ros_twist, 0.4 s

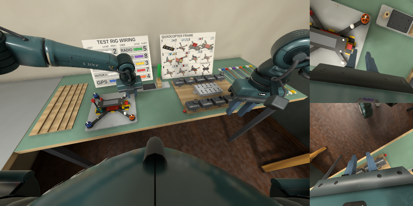R 330 -284 186, 0 0 -100, 16 99 0, 28. L 519 124 87, 24 7 -97, 28 -96 0, 26. Base. Head 0 48. Camera 108 0 478, 67 0 -74, 0 -100 0

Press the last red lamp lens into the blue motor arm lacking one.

right_twist: {linear: {x: 0.000, y: 0.000, z: 0.000}, angular: {x: 0.00, y: 0.00, z: 0.00}}
right_gripper: {position: 0.028}
left_twist: {linear: {x: -0.046, y: -0.278, z: 0.001}, angular: {x: -0.01, y: -0.31, z: -1.47}}
left_gripper: {position: 0.026}
cmd_vel: {linear: {x: 0.000, y: 0.000}, angular: {z: 0.000}}
head: {pan: 0.00, tilt: 0.00}
